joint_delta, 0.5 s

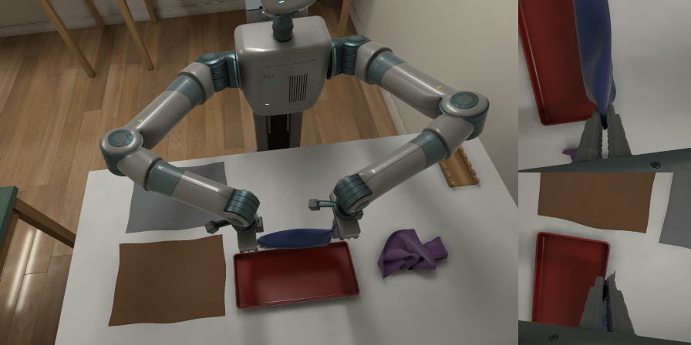R joints 106 35 -102 99 -78 85 -28, 616 -179 987, 0 0 -100, -100 0 0, 7. L joints 108 24 -105 96 105 -80 -21, 616 82 988, 0 0 -100, -100 0 0, 8. Torso joints 664. Base. Camera 937 -133 1934, -51 1 -86, 11 99 -6

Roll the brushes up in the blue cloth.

R498495500484500501490497 L497495501483500498488499 B500500500
